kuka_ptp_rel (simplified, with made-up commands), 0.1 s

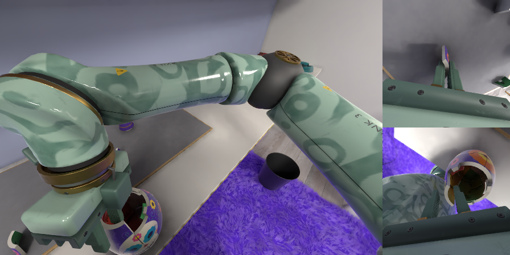R joints 112 -8 -82 103 -94 101 1, 249 121 184, -33 6 -94, 93 -17 -33, 30. L joints 110 44 -118 62 149 -109 149, 551 388 42, -31 -7 -95, -93 -19 32, 7. Torso joints 235. Base. Camera 193 -9 458, 71 -8 -70, -11 -99 0

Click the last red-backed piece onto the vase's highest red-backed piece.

R: PTP_REL {A1 1.49, A2 0.32, A3 1.01, A4 -1.24, A5 1.04, A6 1.45, A7 -1.56}
L: PTP_REL {A1 2.61, A2 1.64, A3 0.34, A4 5.42, A5 -2.01, A6 1.16, A7 1.77}
L: GRIP(0.0)
